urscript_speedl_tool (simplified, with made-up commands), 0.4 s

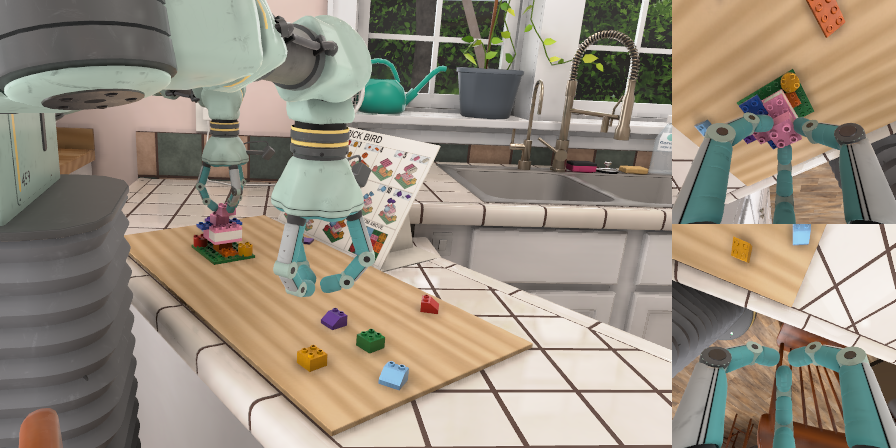R -12 248 579, 0 100 0, 48 0 -88, 12, tips 0 -14 133, 12 7 133, -12 7 133. L -220 320 1184, 1 100 -1, 57 -1 -82, 28, tips 0 20 144, 20 -11 145, -21 -11 145. Base. Camera 442, 1 28 96, 100 -5 0

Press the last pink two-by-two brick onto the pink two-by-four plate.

right: speedl(in_tool([0.000, 0.000, 0.000, 0.00, 0.00, 0.00]), a=5)
right: rq_move(233)
right: set_thumb([0.000, 0.000, 0.000])
right: set_index([0.000, 0.000, 0.000])
right: set_middle([0.000, 0.000, 0.000])
left: speedl(in_tool([-0.001, -0.001, 0.048, 0.02, -0.02, 0.00]), a=5)
left: rq_move(231)
left: set_thumb([0.000, 0.000, 0.000])
left: set_index([0.000, 0.000, 0.000])
left: set_middle([0.000, 0.000, 0.000])
set_base([0.000, 0.000, 0.000])
